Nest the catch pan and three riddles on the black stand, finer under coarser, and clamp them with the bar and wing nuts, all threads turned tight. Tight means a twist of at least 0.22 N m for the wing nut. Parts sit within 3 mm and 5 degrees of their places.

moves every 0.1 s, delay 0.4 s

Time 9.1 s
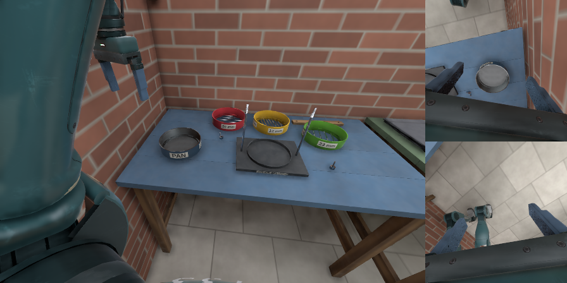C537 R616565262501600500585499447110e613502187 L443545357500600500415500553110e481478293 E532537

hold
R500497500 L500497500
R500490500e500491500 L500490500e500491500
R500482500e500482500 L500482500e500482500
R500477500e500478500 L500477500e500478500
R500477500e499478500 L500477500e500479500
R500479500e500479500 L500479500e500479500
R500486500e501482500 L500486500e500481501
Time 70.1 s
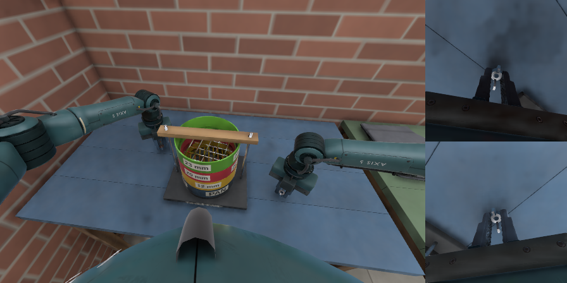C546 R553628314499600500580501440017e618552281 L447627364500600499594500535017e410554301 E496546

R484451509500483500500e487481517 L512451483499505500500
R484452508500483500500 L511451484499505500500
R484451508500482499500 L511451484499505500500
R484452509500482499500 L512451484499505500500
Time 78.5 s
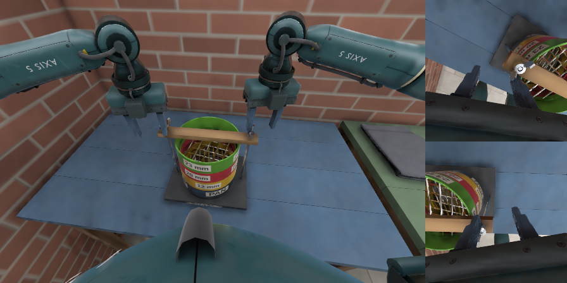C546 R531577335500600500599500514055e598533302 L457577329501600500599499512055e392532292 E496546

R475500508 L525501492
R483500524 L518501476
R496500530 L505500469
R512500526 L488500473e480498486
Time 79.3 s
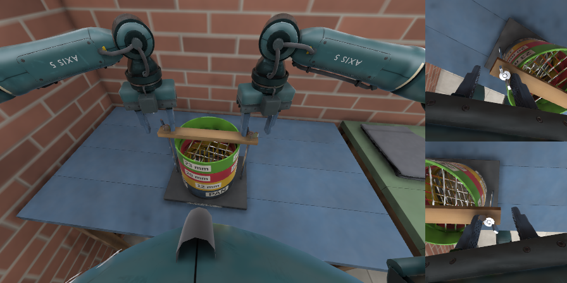C546 R525577332500600500599500514054e595534304 L463577332501600500599499513054e398532295 E496546

R491501472 L508500529
R478501485 L521501516
R474501502 L525501498
R479501519 L521501481
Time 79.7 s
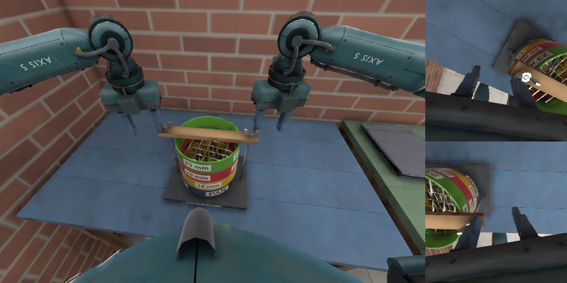C546 R534577331499600501599500514054e602533299 L454577333501600500599499512054e392532291 E496546

R491500529 L510500471
R507500529 L494500471
R519500518 L481500481
R525500500 L474500499
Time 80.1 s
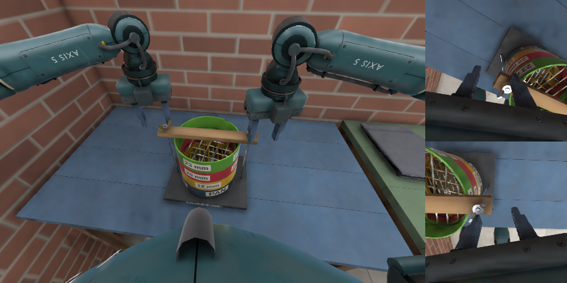C546 R528577324500600501599500514053e599533302 L459577340501600499599500512053e399532297 E496546

R523500484 L477500515
R512500472 L488500528
R497501470 L503501531
R482501479 L518501522
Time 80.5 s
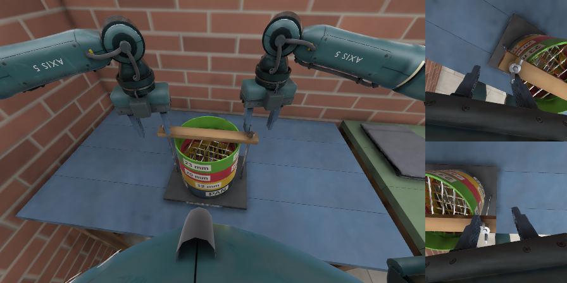C546 R528577335499600500599501514055e597533303 L460577329501600501599499513055e394532293 E496546

R474501495e480493514 L526501505
R476500513e479495515 L523500486
R486500526 L514500474
R501500529 L500500471
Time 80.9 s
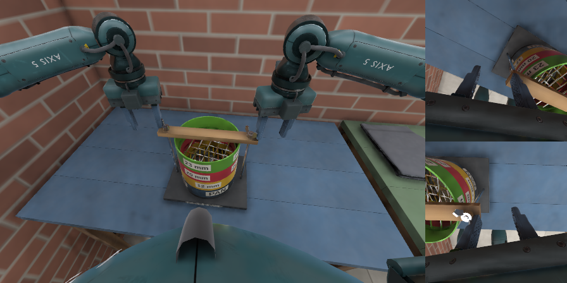C546 R533577326499600501599500514054e603534298 L454577338501600499599499512054e395533294 E496546

R506500519 L494501481
R493500494 L507500505
R483500480 L517500520
R488500485 L513500515
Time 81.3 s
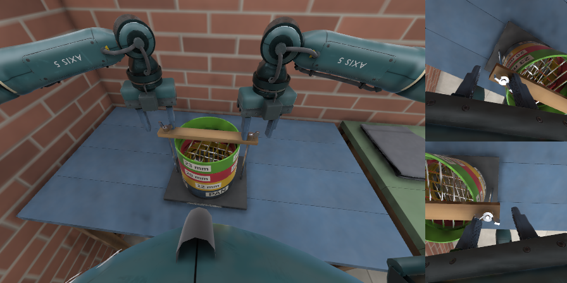C546 R525578329500600500599500514054e596533304 L463578334500600500599499513054e399533296 E496546

hold
hold
hold
R500501500500500500460 L500500500500500500460
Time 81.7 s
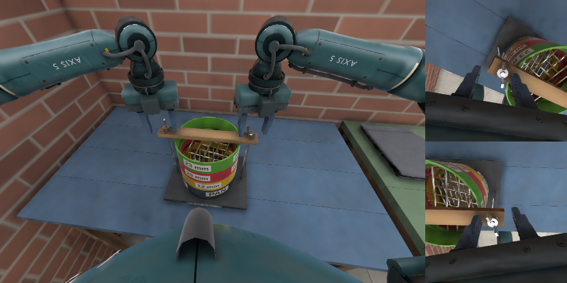C546 R523578329500600501599500514054e594533305 L465578334501600500599499512054e400533297 E496546

R500501500500500500460 L500500500500500500460
R500500500500500500460 L500500500500500500460
R500500500500500500460 L500500500500500500460
R500500500500500500466 L500500500500500500467
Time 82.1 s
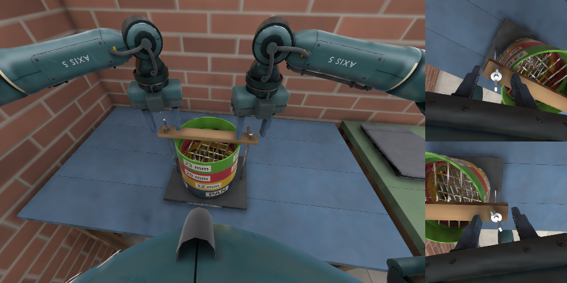C546 R522578328499600501599500514054e593533305 L466578335501600500599499512054e402533298 E496546

hold
hold
hold
R500500500500505500500 L500500500500505500500
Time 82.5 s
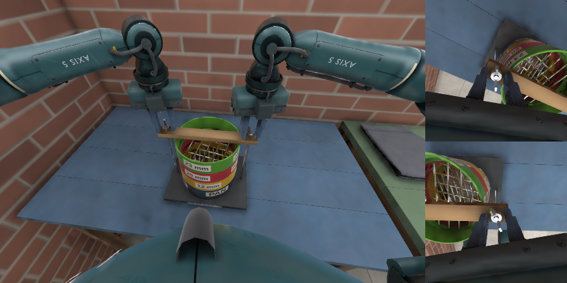C546 R522578328499600501599500514025e593533305 L466578335501600500599499512024e402533298 E496546

R500500500500519500500 L500500500500519500500
R500500500500530500500 L500500500500530500500
R500500500500533500500 L500500500500534500500
R500500500500534500500 L500500500500534500500e499498499
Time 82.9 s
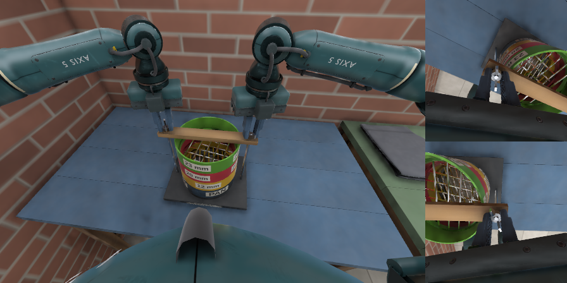C546 R522578328500600501599500514017e593533305 L466578335501600500599499512017e402533298 E496546

R500500500500535500500e501496499 L500500500500535500500
R500500500500535500500 L500500500500535500500
R500500500500535500500 L500500500500535500500
R500500500500532500500 L500500500500531500500
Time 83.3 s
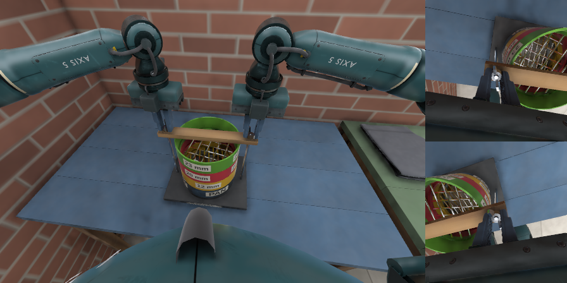C546 R522578328500600501599501483016e593533305 L466578335501600500598499481016e402533298 E496546

R500500501500522500500 L500500500500522500500
R500500501500515500500 L500500500500516500500
R500500501500513500500 L500500500500513500500
R500500501500513500500 L500500500500512500500
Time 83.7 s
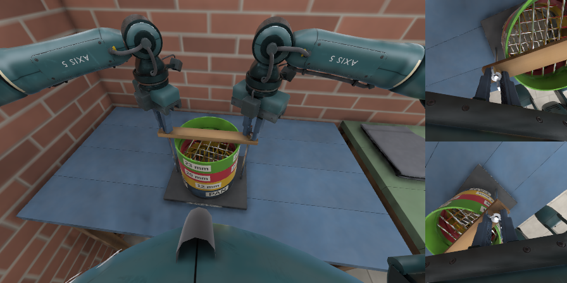C546 R522578328500600501572501431017e593532305 L466578335501600500571499430017e402533298 E496546

R500500500500496500500 L500500500500497500500
hold
hold
hold
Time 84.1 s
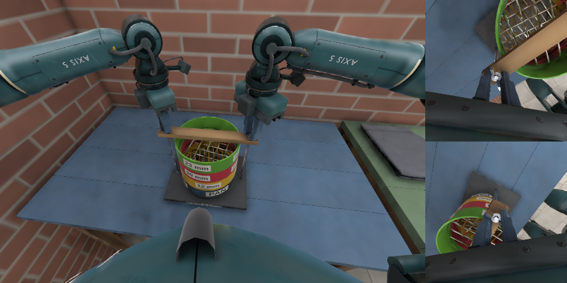C546 R522578328500600501552501415017e593531305 L466578335501600500550499414017e402533298 E496546

hold
L500500500500509500500
L500500500500519500500
L500500500500523500500
L500500500500498500500
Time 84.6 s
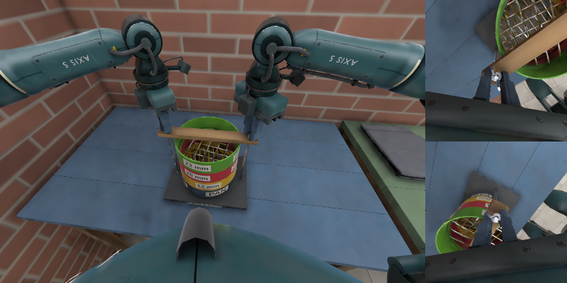C546 R522578328500600501555501417016e593532305 L466578335501600500553499415016e402533298 E496546

hold
hold
hold
hold
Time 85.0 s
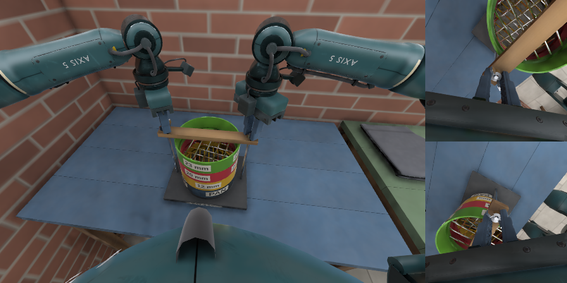C546 R522578328500600501555501417016e593532305 L466578335501600500538499407017e402534298 E496546

R500500500500500500538 L500500500500500500538
hold
hold
hold
hold
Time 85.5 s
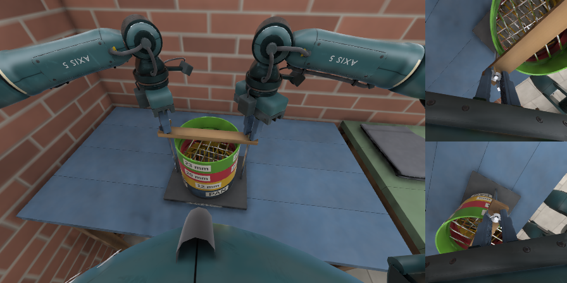C546 R522578328500600501555501417016e593532305 L466578335501600500543499410016e402534298 E496546

hold
R500499500 L500499500
R500490500 L498491500
R501478500 L496480499
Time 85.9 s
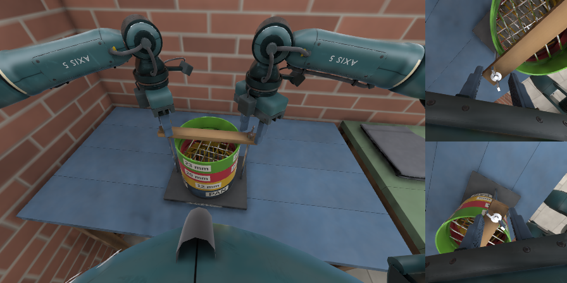C546 R522578328500600501555501417045e593532305 L466578335501600500543499410046e402534298 E496546

R511471499 L484472496
R524469498 L471471493e479484484
R536477495 L461479490e470484476
R545487494 L455489488e467490472
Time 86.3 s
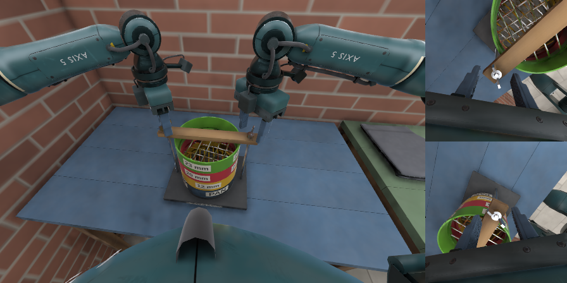C546 R522576328500600501555501417054e593531305 L466576335501600500543499410054e402533298 E496546

R548495494 L453495488
R547498494 L455496489
R538499495 L464496491
R526500497 L475497494
